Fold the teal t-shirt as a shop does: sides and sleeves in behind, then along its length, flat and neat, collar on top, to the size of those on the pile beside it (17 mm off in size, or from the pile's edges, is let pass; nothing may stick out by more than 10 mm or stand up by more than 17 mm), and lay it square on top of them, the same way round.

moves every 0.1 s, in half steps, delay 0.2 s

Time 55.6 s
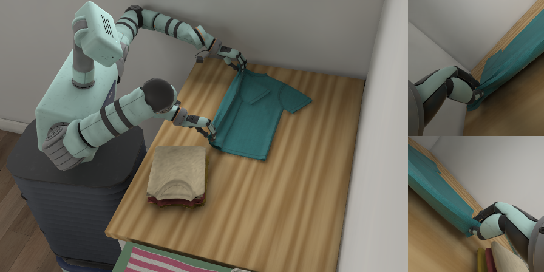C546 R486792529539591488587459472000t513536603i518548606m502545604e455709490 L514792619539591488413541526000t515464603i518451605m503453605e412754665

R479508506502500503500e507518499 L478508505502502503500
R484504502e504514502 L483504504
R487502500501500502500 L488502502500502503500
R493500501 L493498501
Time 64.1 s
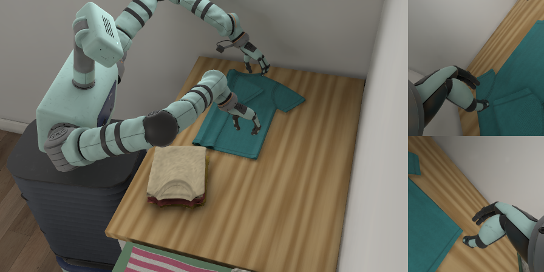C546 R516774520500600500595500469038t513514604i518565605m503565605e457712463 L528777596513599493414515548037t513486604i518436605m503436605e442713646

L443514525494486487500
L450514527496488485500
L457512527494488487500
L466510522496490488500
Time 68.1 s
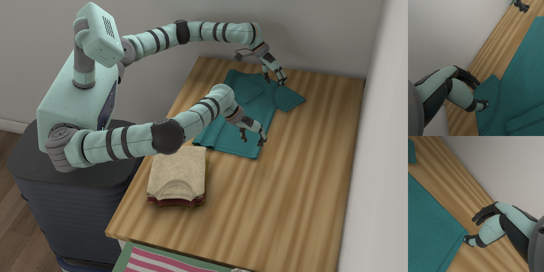C546 R521787518500600500595500469035t513516604i518563605m503563605e460720464 L547785588511599489427516567037t513485604i518436605m503436605e459759641

R503510498500500500500t500499500i500501500 L539518479512514508500
R502508496i500501500 L529518482511510507500
R500506497i500501500 L523516484508506504500
R500504497 L517512489507504502500
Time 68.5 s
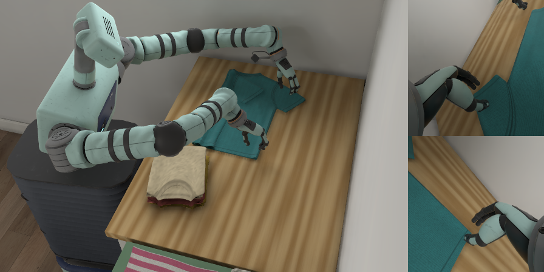C546 R523791518499600500595501469031t513518604i518561605m503562605e461723465 L557789583502600496435505576037t513485604i518436605m503436605e472758625

R499502498 L509508493504504502500
hold
hold
hold
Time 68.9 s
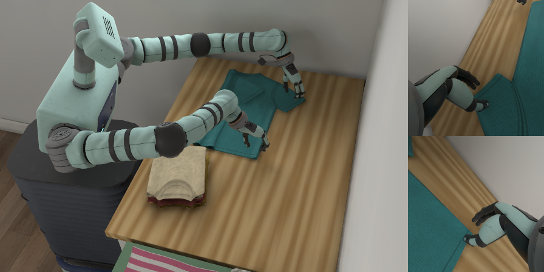C546 R523792518499600500595501469033t513517604i518562605m503562605e461724465 L561792581500600499439500579037t513485604i518436605m503436605e477756615

hold
hold
R498498497
L494496499
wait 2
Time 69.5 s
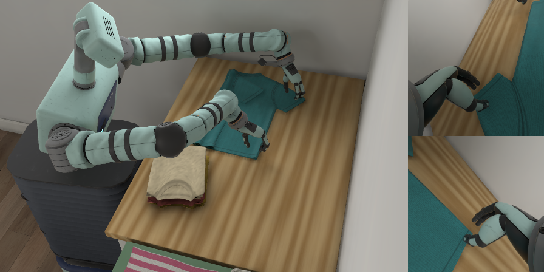C546 R523792518499600500595501469033t513517604i518562605m503562605e461724465 L561792581500600500438500579037t513485604i518436605m503436605e477756615

hold
R499504498 L496504498
R498514497 L494512499
R498518497 L494516502503500500500
R498516497499498498500 L494516502
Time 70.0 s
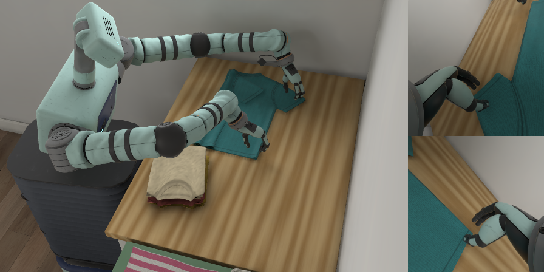C546 R523793518499600500595501469033t513517604i518562605m503562605e462725465 L561793581500600499438500579037t513485604i518436605m503436605e477757615

R496516498 L493516501
R496516498 L493514501
R499508498 L494506499
hold
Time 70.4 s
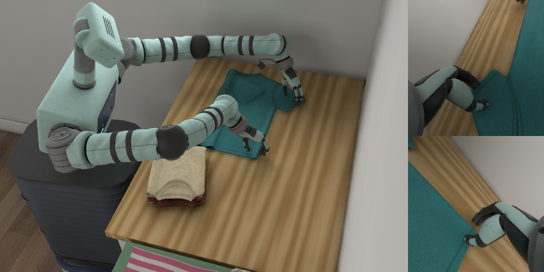C546 R523798517500600500595500470033t513517604i518562605m503562605e462727465 L561798582500600501438499579037t513485604i518436605m503436605e476759615

L496496498
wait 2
R496498498 L496498498
R496500498 L496500498
R498500497 L497502500
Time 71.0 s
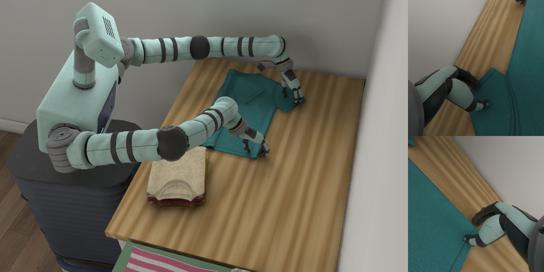C546 R523799517500600500595500470033t513517604i518562605m503562605e462728465 L560799582500600501438499579037t513485604i518436605m503436605e476760615

R499500498 L497502500
L496502498m500499500
R497500500
L494502499
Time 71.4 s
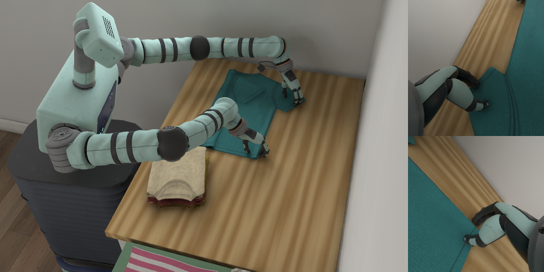C546 R523800517500600500595500470033t513517604i518562605m503562605e462729465 L561800582500600500438500579036t513485604i518436605m503437605e476760615

R499500498
R499502498t500499500 L496504498
Rt500501500i500498500m500498500 Lt500498500i500502500m500501500
R496500498t500505499i500497499m500499500 L496504501t500492499i500505499m500502500
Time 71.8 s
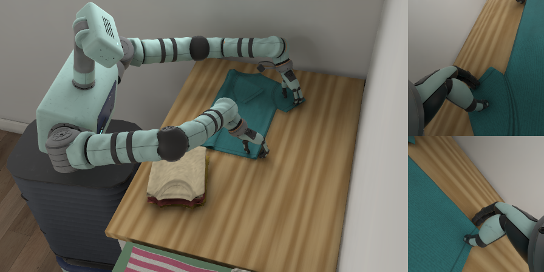C546 R523800517500600500595500470033t513517604i518562605m503562605e462729466 L560800582500600500438500579037t513485604i518436605m503436605e476760615

R496502498t500501500i500498500 Lt501483497i500511498m500505499
R496502498t500504500i500497500m500499500 L494502502t503473492i500518496m500509498
R494500499t501512498i500492499m500496500 L494502502t503470488i499520494m500512497
Rt500502500i500498500 L494502502t502481492m500510498
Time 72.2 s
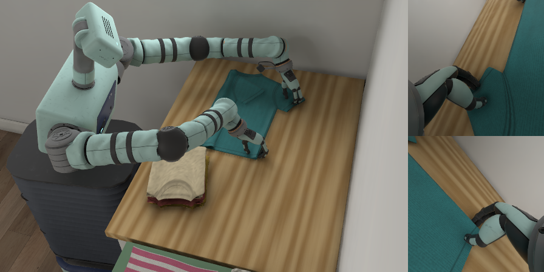C546 R523800518500600500595500470029t513519604i518560605m504561605e462729465 L560800582500600500438500579021t513475603i518443604m503440604e476760615

R496502498t501510498i500493498m500496499 L494500502t501492498i500508498m500505500
R494500499t502521492i499486495m500492497 L494500502t500497500i500506499m500501501
R494500499t503529487i499480492m500490496 L494502502t500499501i500505500
R496500501t503524488i499484493m500491497 L493502503t499501501i500504500m500501501
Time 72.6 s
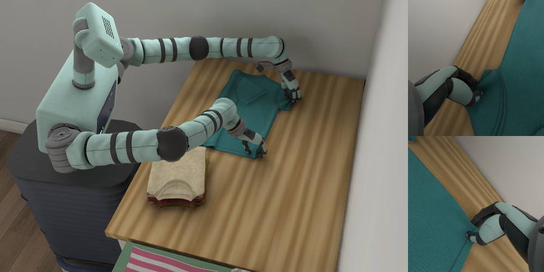C546 R522800518500600500595500470015t513527603i518553604m504556604e462729465 L560801583500600500438500579001t514463600i517449603m503449603e476761616

R496500501t503519490i500485494m500494498 L494504505t499502502
R494500499m500495499 L494504505t499503502i500502500
R494502499t504520490i502483493m501494499 Lt500501501i500502500
L495502504t500496499i500505499m500502500
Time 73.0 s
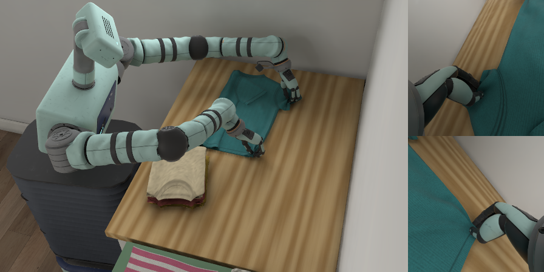C546 R521801518500600500595500470000t513536600i515549603m503549602e462729466 L559800583500600500438500579003t513465602i517451604m503449604e475761617

R496502501t502521489i498482492m500493498 L494504505t501493497i500506498m500503499
R494500499t502520490i493486494 L493504503t502486494i499511496m500506498
R494502499t504521489i495485493m500492497 L494502502t502483492i499513495m500507498
R494502499t505522488i496483492 L495502504t503475486i499519491m501509496
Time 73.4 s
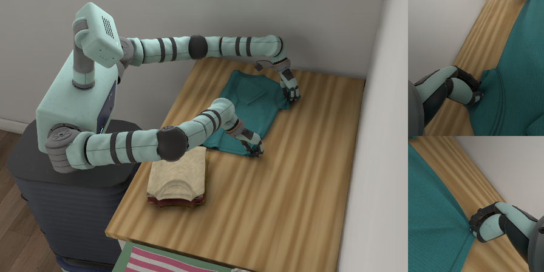C546 R521801518500600500595500469000t512537600i520546603m504548603e462729465 L559800584500600500438500579001t513465602i518452604m503451604e475761618

R494502499t505523487i495483492m501491496 L494504505t504474485i500520490
R494502499i497481491 Lt504473485i499521490m501508496
R494502499t506524486i497480490m501490496 L495502504m500509496
Lt504473484
